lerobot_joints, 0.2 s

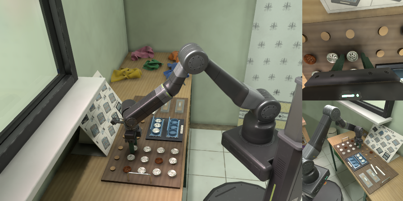R joints -73 58 67 0 55 18, 301 561 32, 0 0 -100, 82 -57 0, 52. Torso joints 434. Base. Camera -664 884 938, 77 -35 -53, -44 -90 -5
{"j1.pos": -72.9, "j2.pos": 58.0, "j3.pos": 66.9, "j4.pos": -0.1, "j5.pos": 54.9, "j6.pos": 17.9, "grip.pos": 47, "t1.pos": 433.7, "forward.pos": 0.0, "left.pos": 0.0, "turn_left.pos": 0.0}

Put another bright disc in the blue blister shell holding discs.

{"j1.pos": -72.8, "j2.pos": 58.0, "j3.pos": 66.8, "j4.pos": -0.1, "j5.pos": 55.0, "j6.pos": 17.9, "grip.pos": 32, "t1.pos": 433.6, "forward.pos": 0.1, "left.pos": 0.0, "turn_left.pos": 0.0}
